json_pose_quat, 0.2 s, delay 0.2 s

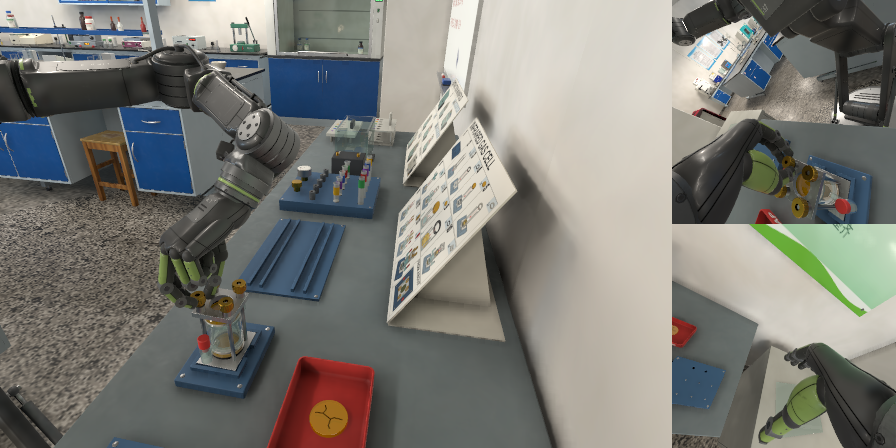R 502 -148 423, 0 0 -100, 100 0 0, 96, tips 15 -12 123, 21 106 124, 4 106 125, -13 107 122, -28 104 102. L 446 235 135, 6 -13 -99, 46 88 -9, 10, tips 15 -35 124, 24 -61 125, 6 -60 125, -10 -43 56, -22 -41 51. Base. Camera 787 -55 467, -38 79 -48, 90 44 1
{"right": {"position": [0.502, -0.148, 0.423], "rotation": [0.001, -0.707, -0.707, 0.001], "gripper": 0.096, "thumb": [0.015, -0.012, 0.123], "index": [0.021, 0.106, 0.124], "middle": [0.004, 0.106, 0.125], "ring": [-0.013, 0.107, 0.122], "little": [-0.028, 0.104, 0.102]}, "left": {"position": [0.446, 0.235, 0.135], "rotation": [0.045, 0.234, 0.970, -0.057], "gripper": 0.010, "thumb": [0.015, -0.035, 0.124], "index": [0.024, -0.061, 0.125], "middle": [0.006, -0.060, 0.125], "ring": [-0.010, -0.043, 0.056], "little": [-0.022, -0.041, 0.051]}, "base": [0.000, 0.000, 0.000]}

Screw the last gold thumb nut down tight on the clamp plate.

{"right": {"position": [0.502, -0.149, 0.423], "rotation": [0.002, -0.707, -0.707, 0.001]}, "left": {"position": [0.447, 0.234, 0.135], "rotation": [0.017, 0.607, 0.792, -0.069], "gripper": 0.000, "thumb": [0.015, -0.049, 0.119], "index": [0.023, -0.052, 0.122], "middle": [0.006, -0.053, 0.122], "little": [-0.021, -0.041, 0.052]}}
